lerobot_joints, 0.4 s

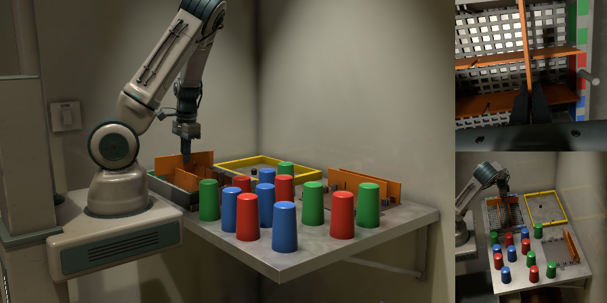R joints -160 -35 -113 125 -40 45 74, 376 241 94, -4 8 -100, 2 100 8, 3. Torso joints 572. Base. Camera -288 -1002 413, 54 81 -21, 83 -56 -3
{"j1.pos": -160.3, "j2.pos": -35.3, "j3.pos": -113.0, "j4.pos": 125.0, "j5.pos": -40.0, "j6.pos": 45.2, "j7.pos": 73.6, "grip.pos": 3, "t1.pos": 572.3, "forward.pos": 0.0, "left.pos": 0.0, "turn_left.pos": 0.0}

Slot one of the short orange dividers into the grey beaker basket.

{"j1.pos": -162.4, "j2.pos": -35.7, "j3.pos": -113.2, "j4.pos": 125.0, "j5.pos": -43.8, "j6.pos": 47.0, "j7.pos": 75.7, "grip.pos": 0, "t1.pos": 571.8, "forward.pos": 0.0, "left.pos": 0.0, "turn_left.pos": 0.0}
